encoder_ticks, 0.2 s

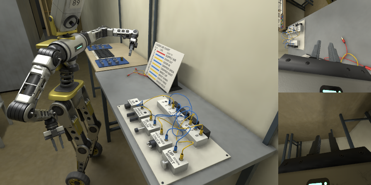R joints -8 59 -96 111 -33 -86 158, 45 -347 705, 38 -44 -81, 76 65 0, 26. L joints 103 83 -107 79 139 -98 6, 367 403 1080, -12 -73 -67, -20 68 -71, 24. Torso joints 474. Base. Camera 603 -1008 1491, -10 87 -49, 99 11 0
1953,2723,953,3311,1676,1069,3850,26,3221,2987,833,2944,3631,934,2122,24,474,0,0,2048

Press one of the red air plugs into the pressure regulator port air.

1953,2723,953,3310,1676,1069,3850,26,3197,2974,819,2939,3629,942,2197,24,474,0,0,2048
